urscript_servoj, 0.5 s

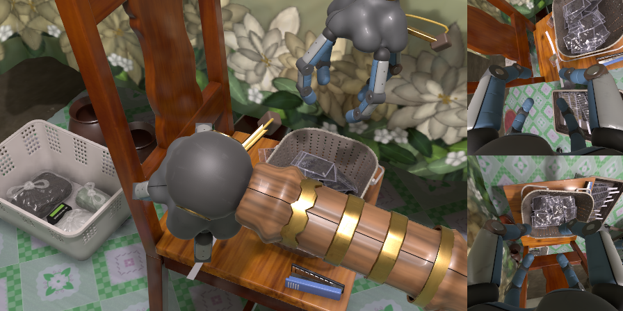R joints 19 -6 -24 118 6 -100 -39, 526 -150 685, 18 16 -97, 68 69 24, 82, tips 0 -51 179, 51 0 179, 0 51 179, -51 0 179. L joints 23 -1 -19 101 34 -80 23, 632 124 663, 36 -53 -77, -87 -48 -7, 83, tips 0 51 179, 51 0 179, 0 -51 179, -51 0 179. Torso joints 315. Camera 339 608 1263, 33 -65 -68, -90 -44 -1
servoj([0.3259, -0.1101, -0.4103, 2.0551, 0.0999, -1.7533, -0.6835]) # right
rq_move(148) # right
set_thumb([0.000, -0.051, 0.179]) # right
set_index([0.051, 0.000, 0.179]) # right
set_middle([0.000, 0.051, 0.179]) # right
set_ring([-0.051, 0.000, 0.179]) # right
servoj([0.4101, -0.0102, -0.3329, 1.7670, 0.5996, -1.4005, 0.4022]) # left
rq_move(147) # left
set_thumb([0.000, 0.051, 0.179]) # left
set_index([0.051, 0.000, 0.179]) # left
set_middle([0.000, -0.051, 0.179]) # left
set_ring([-0.051, 0.000, 0.179]) # left
set_torso([0.315])

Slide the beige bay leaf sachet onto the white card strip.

halt
